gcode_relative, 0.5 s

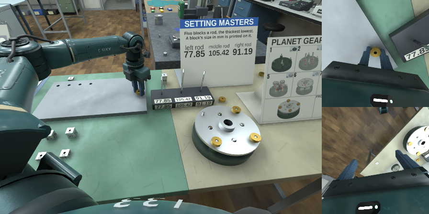R 382 -291 334, 0 0 -100, 0 100 0, 110. L 512 395 36, -1 -1 -100, -18 -98 1, 28. Base. Head 30 43. Camera 101 42 443, 63 37 -69, 51 -86 0

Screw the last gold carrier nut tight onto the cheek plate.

T2 G91 G1 X-27.6 Y-45.4 Z71.3 A0.2 B0.4 C15.5 S17.1
